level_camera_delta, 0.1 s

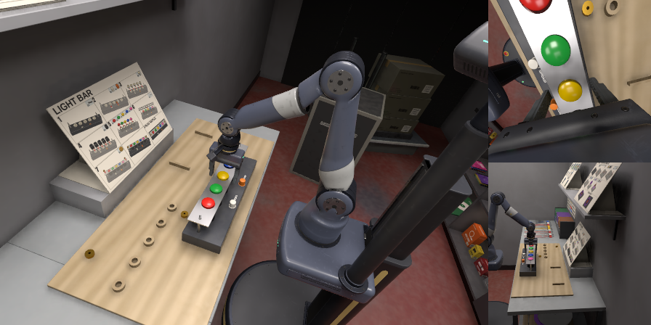R 40 666 719, 1 100 0, -96 1 29, 78. Base. Camera 795, 11 63 77, 99 -17 0

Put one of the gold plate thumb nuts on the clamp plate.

R499473500500500500500 B500500500
